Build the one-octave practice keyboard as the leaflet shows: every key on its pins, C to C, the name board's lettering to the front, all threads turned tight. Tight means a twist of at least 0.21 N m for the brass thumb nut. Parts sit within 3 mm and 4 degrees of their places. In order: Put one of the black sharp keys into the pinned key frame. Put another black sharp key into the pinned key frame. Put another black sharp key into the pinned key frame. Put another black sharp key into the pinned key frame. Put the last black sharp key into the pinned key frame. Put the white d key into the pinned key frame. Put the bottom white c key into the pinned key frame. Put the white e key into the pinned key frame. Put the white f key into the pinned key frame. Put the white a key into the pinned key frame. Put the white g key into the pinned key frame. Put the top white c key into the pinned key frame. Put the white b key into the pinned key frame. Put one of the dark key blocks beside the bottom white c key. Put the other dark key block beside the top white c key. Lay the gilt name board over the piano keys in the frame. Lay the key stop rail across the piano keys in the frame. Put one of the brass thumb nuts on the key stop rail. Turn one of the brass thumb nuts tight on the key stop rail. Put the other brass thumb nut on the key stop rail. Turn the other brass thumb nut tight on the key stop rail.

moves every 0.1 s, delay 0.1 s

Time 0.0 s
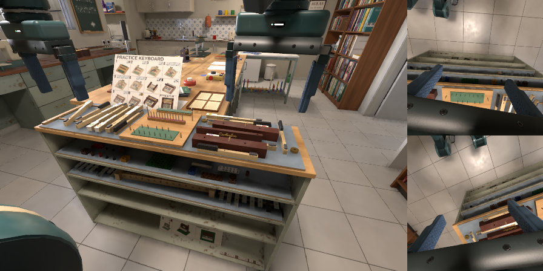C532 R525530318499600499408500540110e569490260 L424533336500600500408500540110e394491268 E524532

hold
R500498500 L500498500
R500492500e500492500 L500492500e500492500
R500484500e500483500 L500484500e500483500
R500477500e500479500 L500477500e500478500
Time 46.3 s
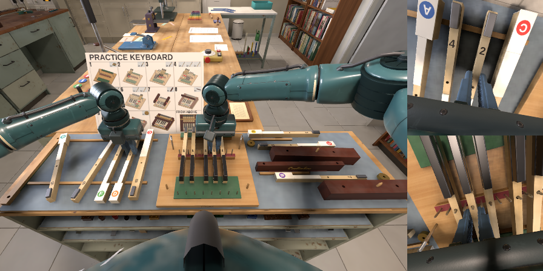C545 R507610341500600500400500500011e571534308 L437615342499600501600501501011e388558285 E500545

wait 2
R500500500500500500510 L500494500
R500500500500500500506 L500486500
L501473500
R500499500 L503463500
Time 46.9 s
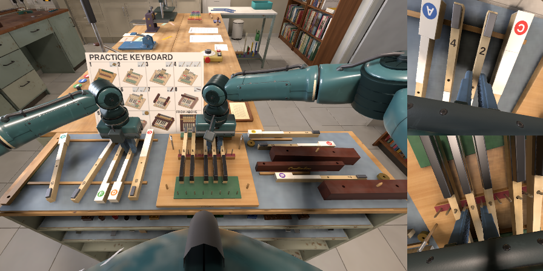C545 R507610341500600500400500500017e571534308 L437611341499600500600501501011e388556285 E500545

R500495500 L512459500
R500490500 L523462499
R500483499 L536471499501500500500
R502477500500500500504e503486498 L546483499
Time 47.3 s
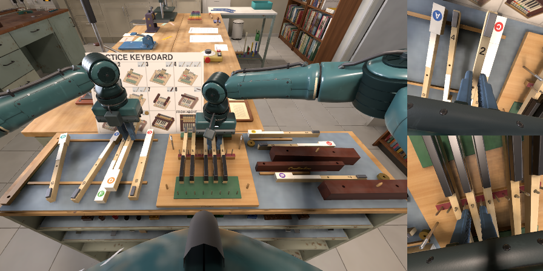C545 R507607341501600500400501500017e571532308 L445594341499600501600501501011e393551291 E500545

R510476502500498500500e509484496 L551493498501500500500
R519479503500494500500 L551499499501500500500
R532484505500485500500 L551502499502500500500
R544490507500475500500 L550504499
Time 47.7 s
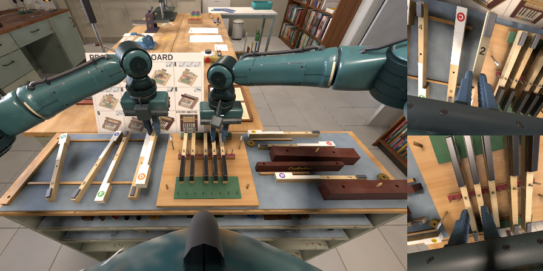C545 R513597342500600500400500492021e579527306 L467592341499600503600501501011e408552300 E500545

R550495507499466500500 L545509498e534502514
R551497507499460500500 L537514499501500500500e527504509
R550499508500458500500 L522515500e516506504
R551500508500458499500 L509513499e506505501
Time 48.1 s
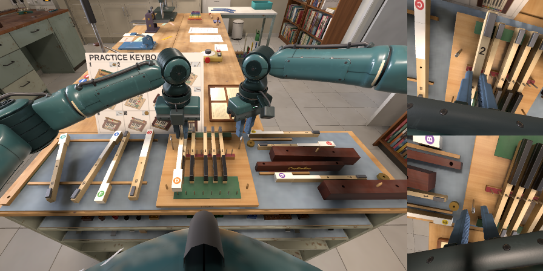C545 R535595346500600499418499442021e595528299 L485596340499600504600501501011e420553305 E500545

R551502508500458499500 L502507500
R551504508500458499500e524503483
R550508507500460500500
R547512507500464500500
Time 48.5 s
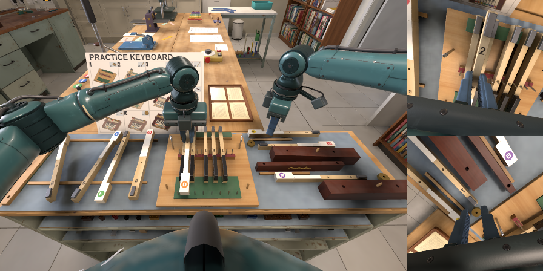C545 R558596349500600499468499405021e606531291 L486599341499600505600501501011e420554305 E500545

R537520506500475499500
R524525504500487499500
R513521502500494500500
R504514501501498500500
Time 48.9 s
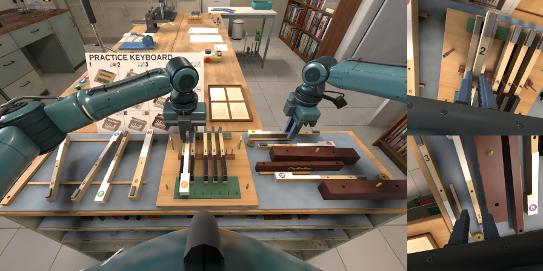C545 R572605351500600499500499400021e610536289 L486599341499600505600501501011e420554305 E500545

R500507500
hold
hold
R500504499 L500503500
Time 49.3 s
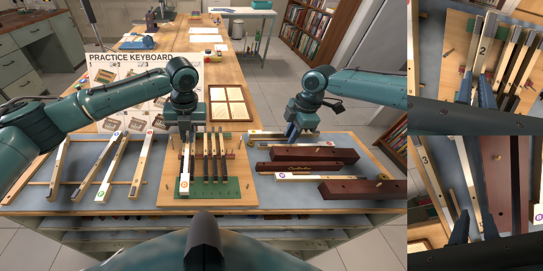C545 R573608351500600500501500400021e610537289 L486599341499600505600501501011e420554305 E500545

R500508499 L500507500500500499500
R500512499 L500510500
R500515500 L500510500
R500516500e496503503 L500511500
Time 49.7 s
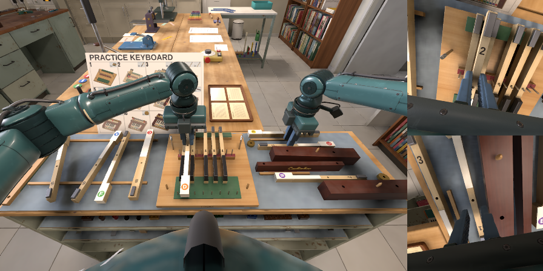C545 R573613351500600500501500400021e609539289 L486603341500600505600500501011e419556304 E500545

R500515500 L500512500499500500500
R499509500 L500511500497500500500
L500508500497500500500
L500503500498500500500
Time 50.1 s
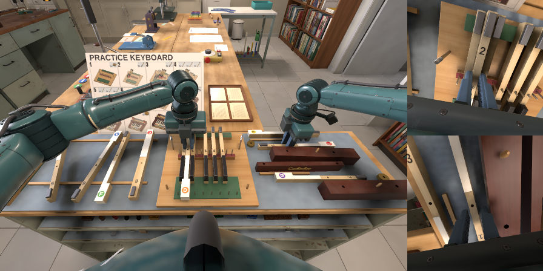C545 R572617351501600500501500400021e609540290 L486607341500600501600500501011e420558304 E500545

L500501500
hold
R500500501500500500479
hold
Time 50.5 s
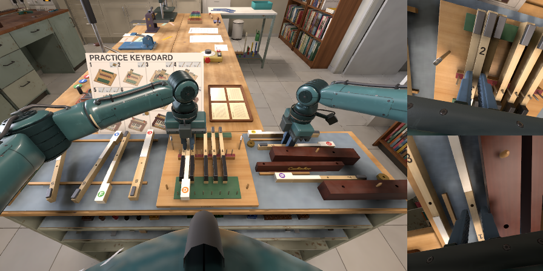C545 R572617351501600500501500400021e609540290 L486607341500600501600500501011e421558304 E500545

R500500500
hold
hold
hold
R500497500 L500501500500500500510
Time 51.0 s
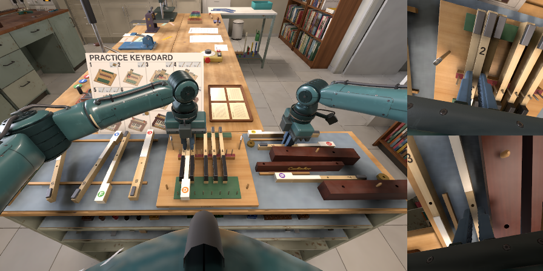C545 R572617351501600500501500400011e609540290 L486607341500600501600500501011e421558304 E500545

R500493500
R500489500
R500486500
R500482500 L500498500
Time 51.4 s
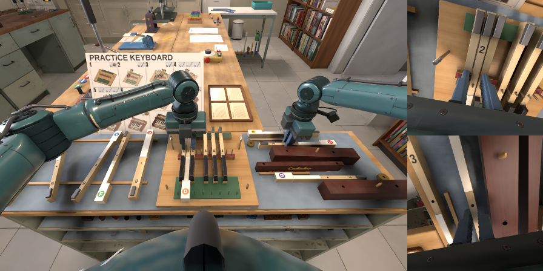C545 R572614351500600500501500400011e609538289 L486607341500600501600500501021e421558304 E500545

R499478500 L500494500
R496472500500501500500 L500489500
R490466499500504500500 L498485500
R473466497500511500500e491482506 L489486500
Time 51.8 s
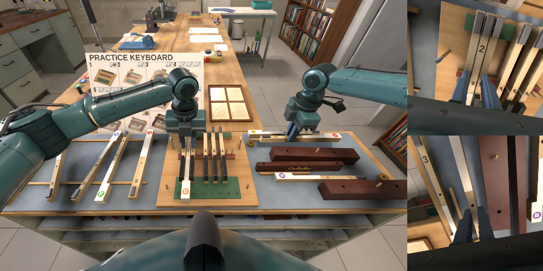C545 R571603351500600500499500400011e610534288 L486604341500600501600500501021e420556304 E500545

R454471495500518500500 L478490500500500500503
R444481494500526500500 L464494501
R440490493500532500500 L454495501
R438496493501535501500e467491521 L449498500
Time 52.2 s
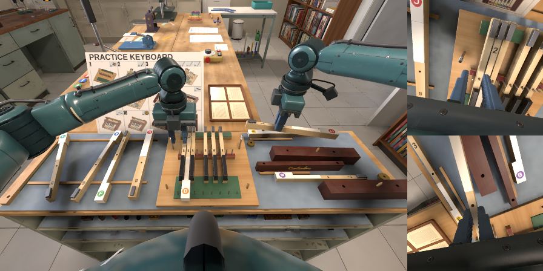C545 R551591349501600500467500406011e600528296 L474599341500600501600500501024e408555300 E500545

R437499493501535501500e464491520 L447499501
R438499493501536501500e461494519 L447501501
R439500493501536501500e457497518 L447502500
R439500493501535501500e455497515 L448505500
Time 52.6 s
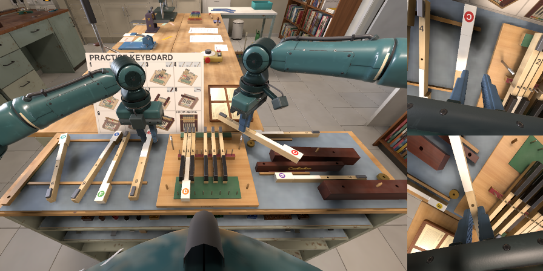C545 R523591345501600502423502436011e582525304 L451600341500600501600500501024e393554290 E500545

R438501493501535502500e451497513 L449509501
R438502493501533502500e450499509 L456517501
R441504494501529501500e448502506 L466522501
R447509495501521501500e452507503 L480520500
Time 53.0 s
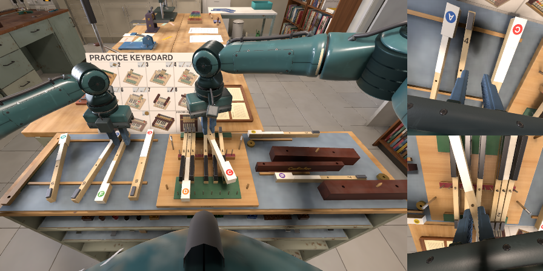C545 R496592342501600502402501482011e559525309 L430605341500600500600500501024e383554281 E500545

R457513495501512501500e460510501 L492515500
R475515497501506501500e476509500 L500508500500500501500
R490513499 L501502500
R497507500 L501500500
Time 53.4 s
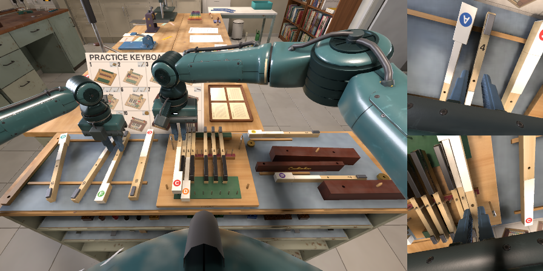C545 R480597340501600504400501500011e547528309 L427611341499600500600501501024e383555280 E500545

hold
L500500500
R501500500
hold
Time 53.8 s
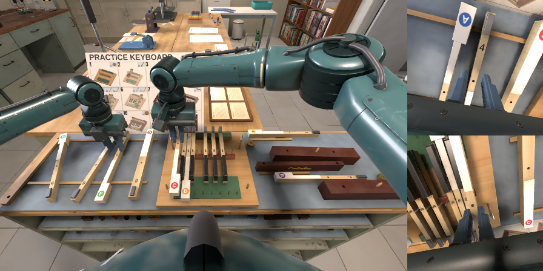C545 R479598340500600504400500499011e547529309 L426611341499600500600501501024e383555280 E500545

hold
R500503501499500500500
R501507502
R501509501
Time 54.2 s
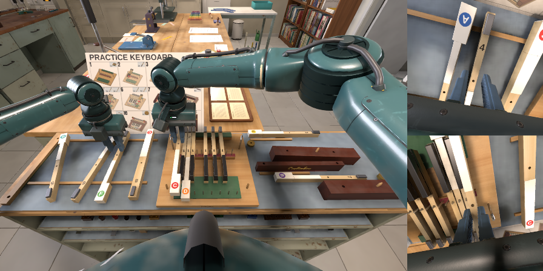C545 R480600341500600503400500499011e546530309 L426611341499600500600501501024e383555280 E500545

R500510500
R500512500499500500500
R500513500
R500511500498500500500
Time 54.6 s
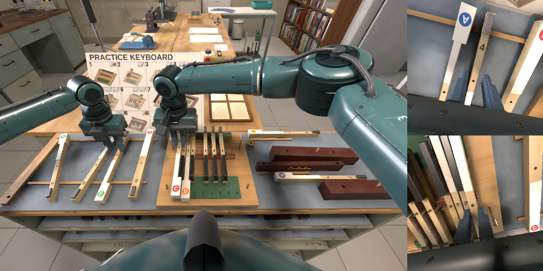C545 R480605341500600502400500500011e546533309 L426611341499600500600501501024e383555280 E500545

R500508500497500500500
R500504500
hold
hold
R500501500500500500510
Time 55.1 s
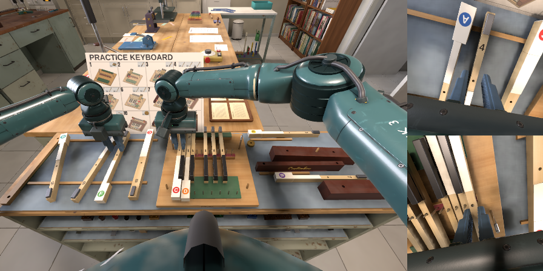C545 R480607341500600499400500500011e545535309 L426611341499600500600501501024e383555280 E500545

hold
hold
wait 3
R501500500
R501497501
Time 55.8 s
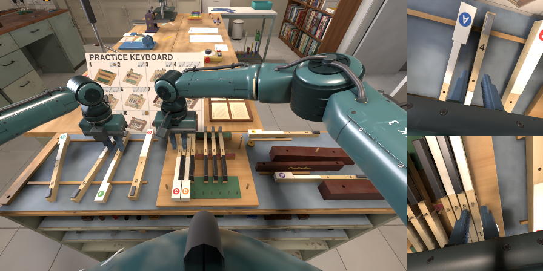C545 R480607341500600499400500500021e545535309 L426611341499600500600501501024e383555280 E500545

R500491501
R500486500
R505484501
R513482503500501500500
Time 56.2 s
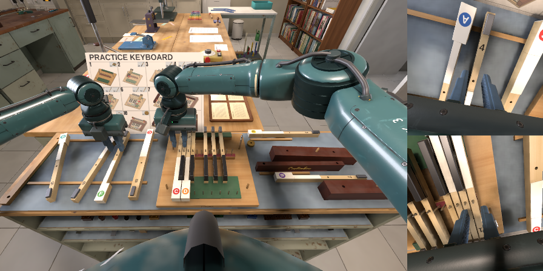C545 R480603341500600499400500499021e547532309 L426611341499600500600501501024e383555280 E500545

R526484506499504500503e523486500
R541489510499508500500e534488500
R550494513500514500500e542491498
R554497513500521500500
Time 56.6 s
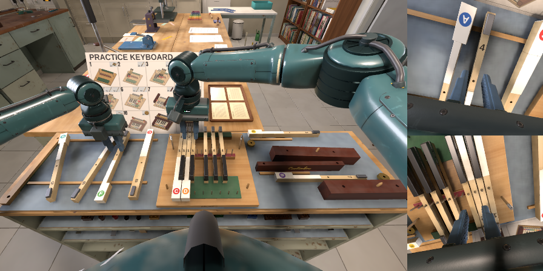C545 R494597345500600499400500509024e561527309 L426611341499600500600501501024e383555280 E500545

R556499513500526499500
R556499514500528499500
R555500514500528500500e536496490
R556500514500528500500e533496489
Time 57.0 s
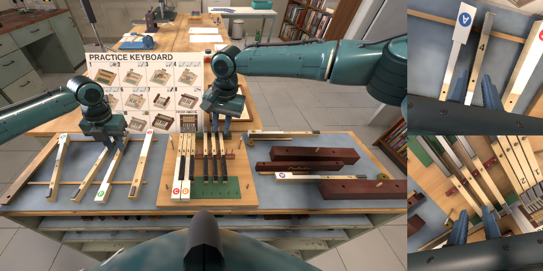C545 R519596351500600499412500547024e579526306 L426611341499600500600501501024e383555280 E500545

R556500514500528500500e532500488
R555500514500528500500e529502488
R556500514500529499500e525500488
R556500514500529499500e521500489
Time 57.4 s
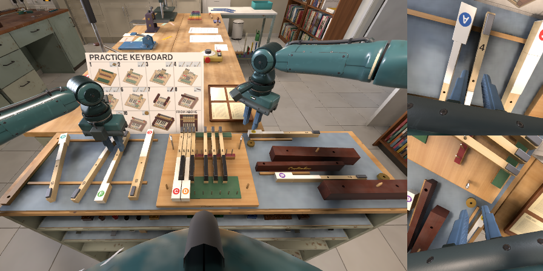C545 R543596357500600499440500580024e592526300 L426611341499600500600501501024e383555280 E500545

R555501514500528500500e519504490
R555503514500528500500e516505491
R555509513500525500500e513508493
R552516513500520499500e508512496
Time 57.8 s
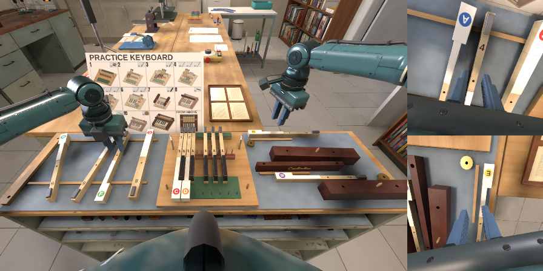C545 R568597363499600499480501598024e599529296 L426611341499600500600501501024e383556280 E500545

R542524511500514499500e502513500
R528530507501508500500e500515503
R515528504501504500500e500517502
R506520502e498511503
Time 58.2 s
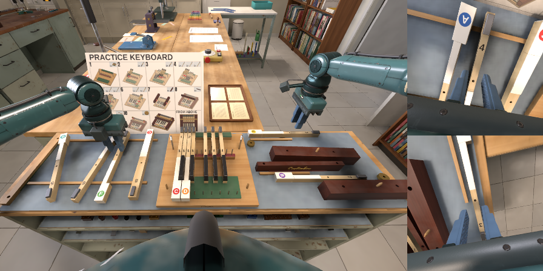C545 R584608367499600499499501600024e600535297 L426611341499600500600501501024e383555280 E500545

R500511501e498505502
R499504500
hold
hold
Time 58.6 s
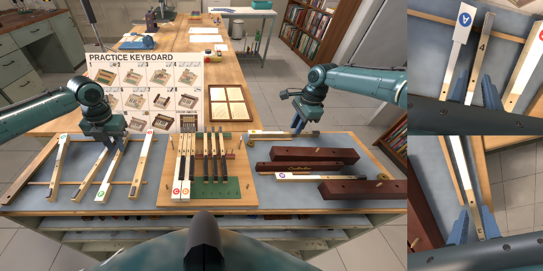C545 R585613367500600500499500600024e599537297 L426611341499600500600501501024e383556280 E500545

hold
R500502499
R500504498
R500506499
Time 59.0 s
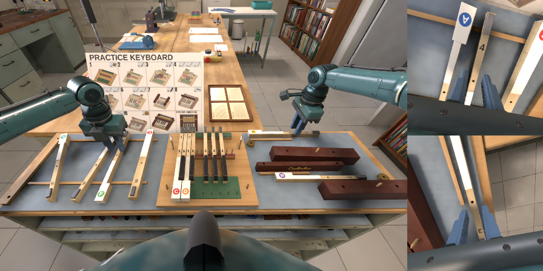C545 R585614367500600500499500600024e600537297 L426611341499600500600501501024e383556280 E500545

R500507500
R499507500
R499506500
R500504500
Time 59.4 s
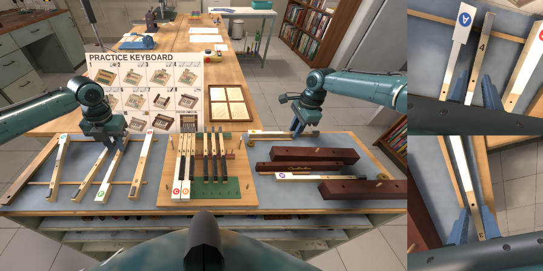C545 R585617367500600500499500600024e599539297 L426611341499600500600501501024e383556280 E500545

hold
hold
R500500500500500500476
hold
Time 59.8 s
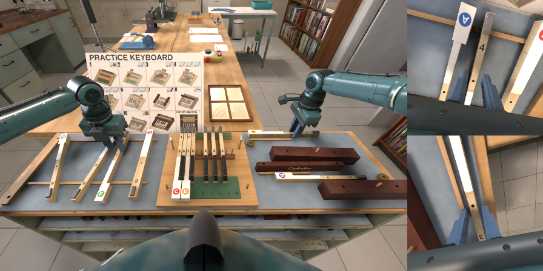C545 R585617367500600500499500600019e599539297 L426611341499600500600501501024e383556280 E500545

hold
hold
hold
hold
R500494500
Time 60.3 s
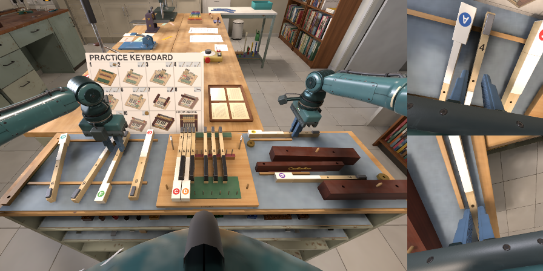C545 R585617367500600500499500600011e599539297 L426611341499600500600501501024e383556280 E500545

R500485500
R498472499500499500500
R494461498500496500500
R484454495500490499500e502474496
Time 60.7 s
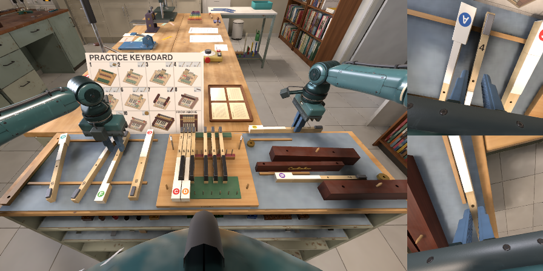C545 R584606367500600500496500600011e601534296 L426611341499600500600501501024e383556280 E500545

R472453492500484499500
R459462489500477500500
R451474486500472500500
R445486484500470500500e489489505
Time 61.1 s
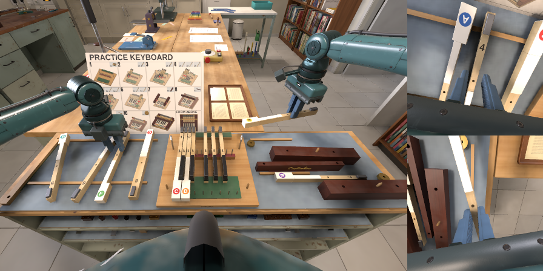C545 R567589362501600501464499593011e600524295 L426611341499600500600501501024e383555280 E500545

R442494484500469500500e485493508
R442498484500469500500e481496511
R442500483500469500500e478497512
R442500483500470500500e475497512
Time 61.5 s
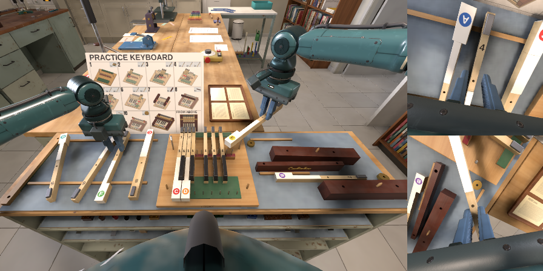C545 R541587354500600502424499565011e592522299 L426611341499600500600501501024e383555280 E500545

R442500483500470500500e471498513
R442501484501470500500e468499513
R442502483501470500500e465501513
R443505483501473499500e462503512
